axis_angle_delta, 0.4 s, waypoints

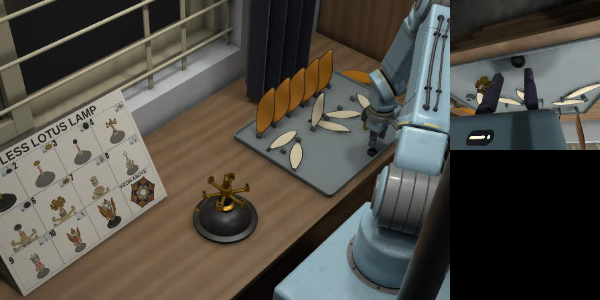R 331 -393 60, 0 0 -100, -1 100 0, 38. Base. Camera -205 781 1139, 50 -54 -67, -73 -69 2

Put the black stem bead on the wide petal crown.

position: 0.1 0.2 -4.2
